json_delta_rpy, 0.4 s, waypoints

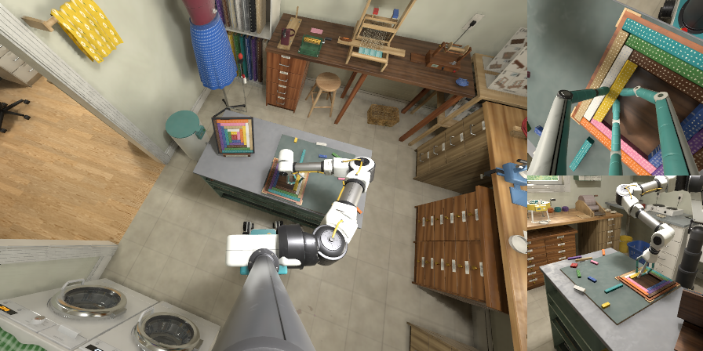R 425 -233 36, -15 -35 -93, 31 88 -37, 20, tips 0 -19 200, 12 10 198, -12 10 198. Base. Camera 33 -9 1165, 36 0 -93, -1 -100 0

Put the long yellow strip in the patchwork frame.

{"arm": {"position": {"x": -0.2, "y": -1.6, "z": -1.8}, "rotation": {"roll": -0.5, "pitch": -1.4, "yaw": 0.0}, "grip": 0.14, "thumb": {"thumb_x": 0.0, "thumb_y": -2.7, "thumb_z": 0.3}, "index": {"index_x": 2.4, "index_y": 1.6, "index_z": 0.4}, "middle": {"middle_x": -2.4, "middle_y": 1.6, "middle_z": 0.4}}, "base": {"forward": 0.0, "left": 0.1, "turn_left": 0.0}}
